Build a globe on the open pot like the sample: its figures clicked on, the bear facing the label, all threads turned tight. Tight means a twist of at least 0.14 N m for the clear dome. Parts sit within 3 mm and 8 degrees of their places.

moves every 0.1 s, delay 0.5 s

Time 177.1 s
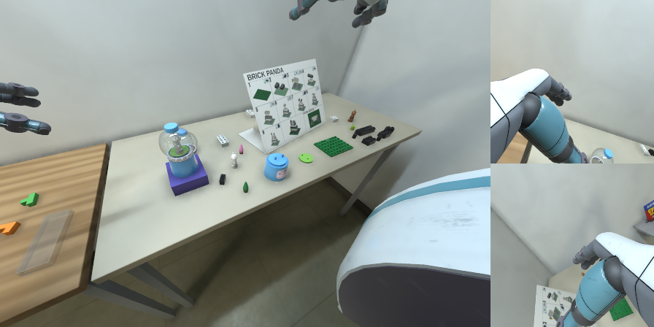C543 R548501374495544590600500506119t521486652i530630654m506630655e628455299 L402535324556551566570513430119t521514652i530370654m506370654e387609207 E457542

hold
R500499500 L500498500
R500495500e501495499 L500494500e499494499
R501489499e501490499 L500489500e499488497
R501484499e501484499 L500484499e500483496
R501481499e500481499 L501480499e500479496
R500477499e500478498 L501476499e500476498
R500473500e501477496 L500473500e499473499
R500474500e500477497 L500474500e499474499
R500476500e500478498 L500475500e499475498
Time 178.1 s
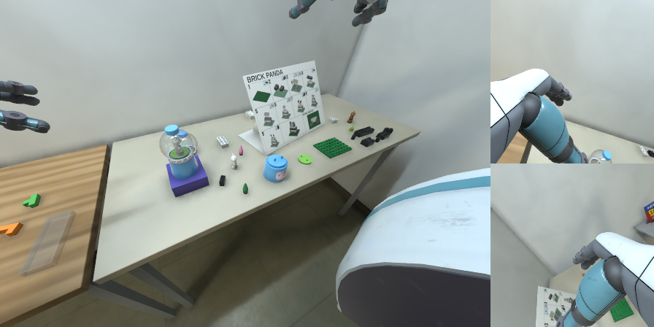C543 R548500374495544590600500506119t521486652i530630654m506630655e628455299 L401534325556550566570513430119t521514652i530370654m506370654e386608208 E457542

R500477500e500478498 L500477500e500477498
R500479500501500501500e500478498 L500479500501500501500e501478497
R500479500e500478498 L500479500e501478497
R500478499e500478498 L500478500500500500500e501477499
R500478499e500478498 L500478500e501477499
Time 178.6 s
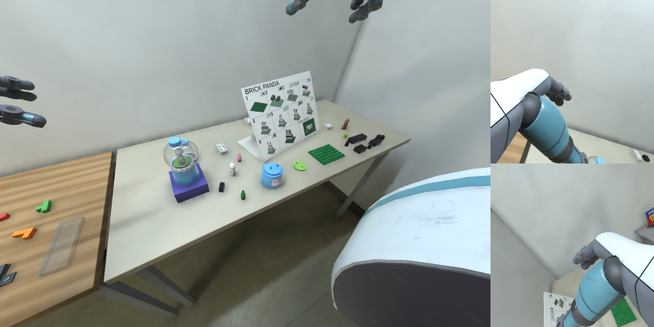C543 R546499376495544590600500506119t521486652i530630654m506630655e626454300 L400532327556550566570513430119t521514652i530370654m506370654e383606209 E457542

R500479500e500478499 L500479500e501478498
R501478500e500478498 L500478500e501477497
R501476500e500477498 L500476500e501475498
R500478500e500476498 L500477499e501476497
R500479500e499477499 L500479499e502477496
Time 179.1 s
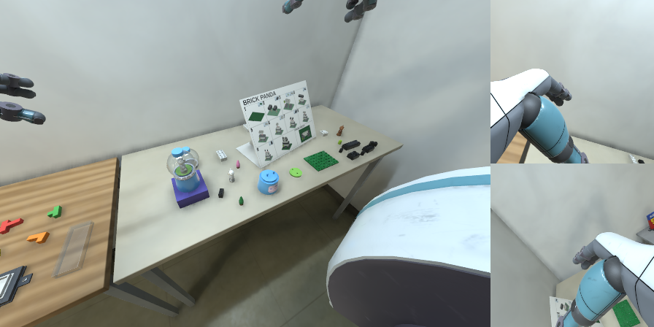C543 R544498378494543590600500506119t521486652i530630654m506630655e624454301 L398532329556550566570514430119t521514652i530370654m506370654e382606210 E457542

R500479499e500476498 L500478500e502477496
R500477499e500475498 L500477500e502475496
R500478499e500474498 L500477500e503475495
R501477500e500474498 L500477499500500501500e504475495
R501477500e500473498 L501476499e504474495
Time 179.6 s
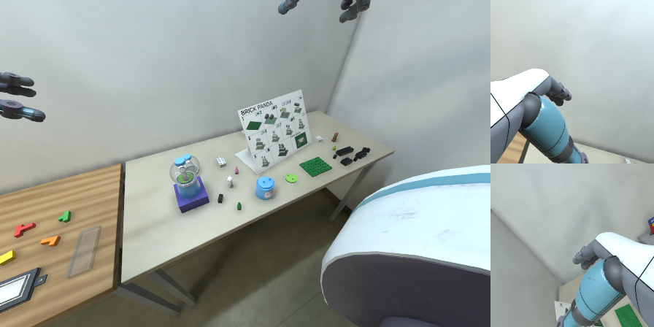C543 R542499380494543590600500506119t521486652i530630654m506630655e622454302 L396532331556550566570514430119t521514652i530370654m506370654e380605211 E457542

R500479500e499472498 L501478500e505475493
R500479500e498472498 L500479500e505475493
R499479500e497472498 L499480500e506475492
R499481500e496472499 L499482500e507476491
R499486501e495472501 L499488501e509479489
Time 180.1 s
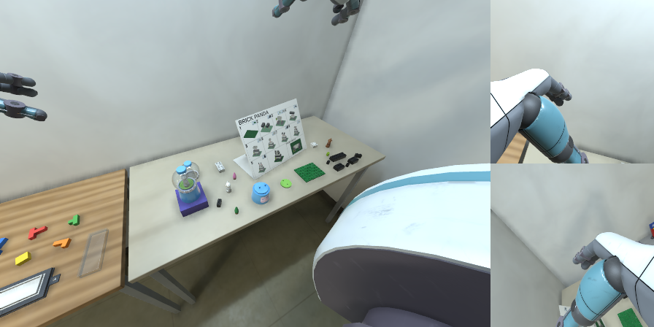C543 R539500384494543590600500506119t521486652i530630654m506630655e618454305 L392533334555551566570515430119t521514652i530370654m506370654e378605213 E457542

R499492502e494477502 L499494501500500499500e509484489
R498498502499500499500e495486502 L499500502499500499500e506492493
R498502502 L498506502
R498501502
hold
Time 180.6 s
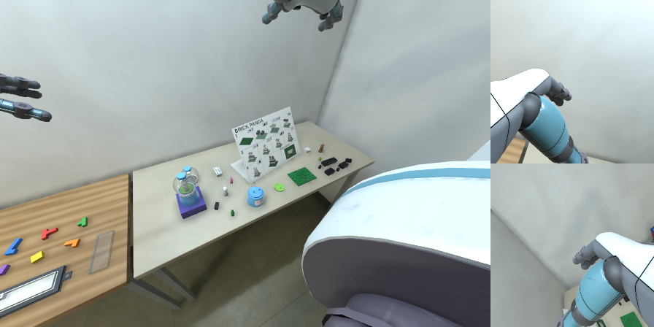C543 R533504390494543590600500506119t521486652i530630654m506630655e610454311 L386538341555551566570514430119t521514652i530370654m506370654e376607215 E457542

hold
R502498498
B500500498
B500500490
B500500478
